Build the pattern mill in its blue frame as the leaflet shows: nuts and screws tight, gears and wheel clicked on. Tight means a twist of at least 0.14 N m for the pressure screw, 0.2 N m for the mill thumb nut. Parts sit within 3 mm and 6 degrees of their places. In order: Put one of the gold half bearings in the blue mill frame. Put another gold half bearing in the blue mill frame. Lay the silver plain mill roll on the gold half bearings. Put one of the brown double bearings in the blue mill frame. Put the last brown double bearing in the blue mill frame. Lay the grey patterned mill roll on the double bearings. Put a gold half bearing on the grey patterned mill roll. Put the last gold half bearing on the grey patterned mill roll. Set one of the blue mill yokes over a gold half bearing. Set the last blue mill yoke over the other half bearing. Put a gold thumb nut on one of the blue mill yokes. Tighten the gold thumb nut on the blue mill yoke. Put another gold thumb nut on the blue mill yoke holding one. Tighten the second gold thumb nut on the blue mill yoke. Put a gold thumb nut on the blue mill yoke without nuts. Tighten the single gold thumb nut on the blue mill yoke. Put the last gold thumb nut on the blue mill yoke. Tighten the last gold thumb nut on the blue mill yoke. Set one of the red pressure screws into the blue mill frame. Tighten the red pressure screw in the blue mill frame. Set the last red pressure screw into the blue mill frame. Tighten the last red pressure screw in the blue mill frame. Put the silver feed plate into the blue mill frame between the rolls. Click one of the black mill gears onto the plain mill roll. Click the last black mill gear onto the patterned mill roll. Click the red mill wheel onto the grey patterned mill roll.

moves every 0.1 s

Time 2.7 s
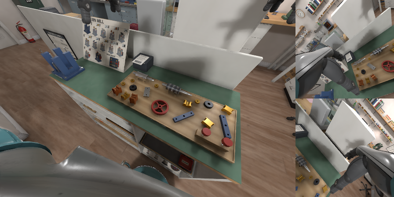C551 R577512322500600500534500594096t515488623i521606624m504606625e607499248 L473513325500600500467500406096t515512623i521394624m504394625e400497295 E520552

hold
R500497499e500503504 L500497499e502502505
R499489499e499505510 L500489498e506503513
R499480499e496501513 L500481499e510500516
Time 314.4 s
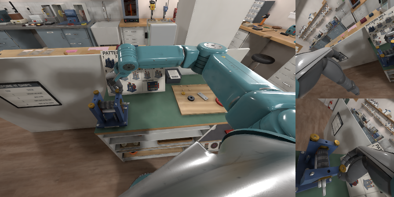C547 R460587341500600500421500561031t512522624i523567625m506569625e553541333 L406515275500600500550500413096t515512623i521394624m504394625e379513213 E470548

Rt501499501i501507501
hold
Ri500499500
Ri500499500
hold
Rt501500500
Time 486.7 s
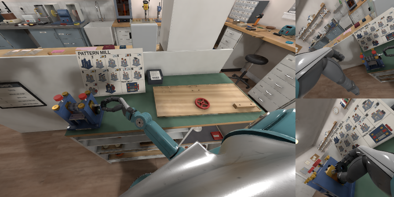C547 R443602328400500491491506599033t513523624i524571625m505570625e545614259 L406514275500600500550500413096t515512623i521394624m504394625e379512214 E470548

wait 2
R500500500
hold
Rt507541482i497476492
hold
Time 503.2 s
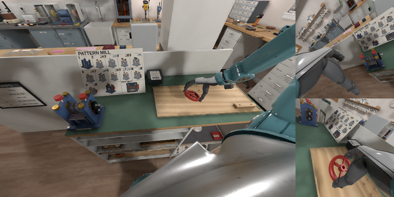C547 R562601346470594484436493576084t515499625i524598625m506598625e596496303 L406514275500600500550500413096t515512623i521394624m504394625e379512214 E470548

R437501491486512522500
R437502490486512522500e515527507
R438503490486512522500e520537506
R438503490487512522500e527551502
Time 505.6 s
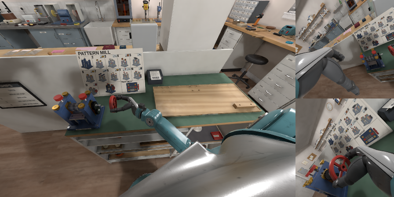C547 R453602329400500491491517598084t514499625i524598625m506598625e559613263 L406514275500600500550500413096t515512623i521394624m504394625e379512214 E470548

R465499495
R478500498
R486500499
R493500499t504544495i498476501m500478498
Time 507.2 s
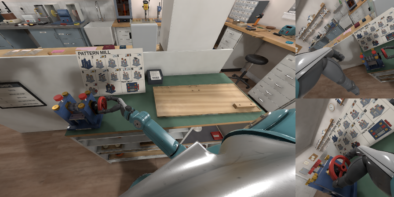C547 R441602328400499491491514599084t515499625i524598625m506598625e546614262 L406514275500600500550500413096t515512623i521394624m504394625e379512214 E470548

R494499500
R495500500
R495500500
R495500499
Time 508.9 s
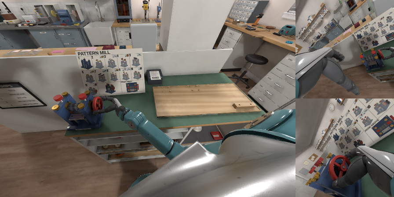C547 R435602328400499491491514599084t515498624i524597625m506597625e542613265 L406514275500600500550500413096t515512623i521394624m504394625e378512214 E470548

R489500498
R488500498
R488500498
R488500498
hold
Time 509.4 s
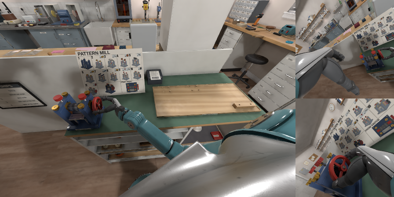C547 R434602328400499491491514599084t515498624i524597626m506596625e541613265 L406514275500600500550500413096t515512623i521394624m504394625e378512214 E470548

hold
R492500498
R495500498e501500504
R498500499e503500504
R500500499e503500502
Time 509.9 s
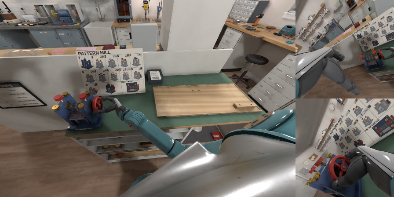C548 R436601328400499491491514599084t515498624i524597626m506597625e543613266 L406514275500600500550500413096t515512623i521394624m504394625e379512214 E470548

R501500499e502500500
R502500499e503500500
Re502500500
hold
R502500500
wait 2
R500500500
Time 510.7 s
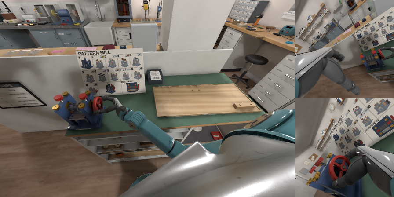C547 R436602327400499491491514599084t515498624i524597625m506597625e544613266 L406515275500600500550500413096t515512623i521394624m504394625e379512214 E470548

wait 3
R501500500t501528500i499486502m500487500
R502500500t500505500i500498500m500498500
R503500500t500499500i500501500m500501500
Rt500498500i500501500m500501500
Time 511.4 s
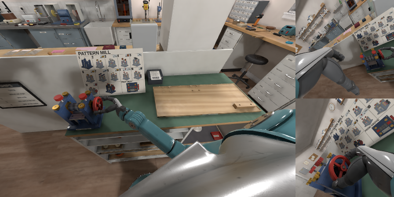C547 R436602327400499491491514599087t515497624i524599625m506599625e544613266 L406515275500600500550500413096t515512623i521394624m504394625e379512214 E470548

Rt500498500i500501500m500501500
Rt500498500i500502500m500502500
Rt500494499i500506499m500507500
Rt500494499m500506500
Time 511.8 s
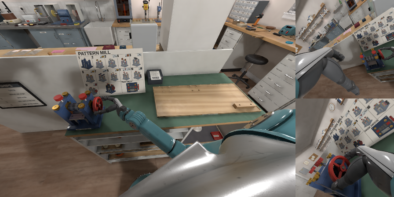C547 R437602328400499491491514599095t515493624i524603625m506602625e545613267 L406514275500600500550500413096t515512623i521394624m504394625e379512214 E470548

Ri500502500m500503500
hold
hold
hold
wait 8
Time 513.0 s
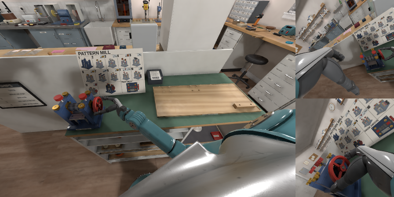C547 R437602328400499491491514599096t515489623i524605625m506605625e545613267 L406514275500600500550500413096t515512623i521394624m504394625e379512214 E470548

R510500501
R522500502
R535500503
R542500504
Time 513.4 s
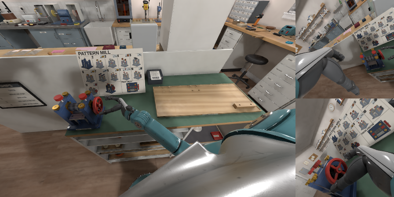C547 R445602328400499491491514599096t515489623i524605625m506605625e553613267 L406514275500600500550500413096t515512623i521394624m504394625e379512214 E470548

R537499504
R527499503
R514500501
hold
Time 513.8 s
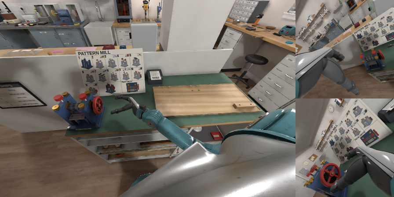C547 R457601329400499491491514599096t515489623i524605625m506605625e565612268 L406514275500600500550500413096t515512623i521394624m504394625e379512214 E470548

R500500500
hold
hold
hold
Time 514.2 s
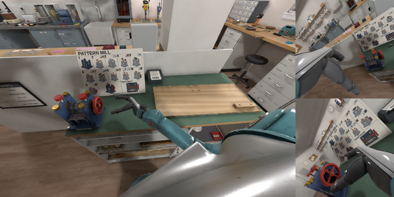C547 R457601329400499491491514599096t515489623i524605625m506605625e565612268 L406514275500600500550500413096t515512623i521394624m504394625e379512214 E470548

hold
hold
hold
hold
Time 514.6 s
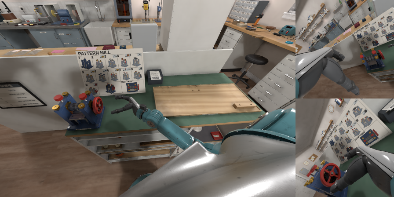C547 R457601329400499491491514599096t515489623i524605625m506605625e565612268 L406514275500600500550500413096t515512623i521394624m504394625e379512214 E470548

done
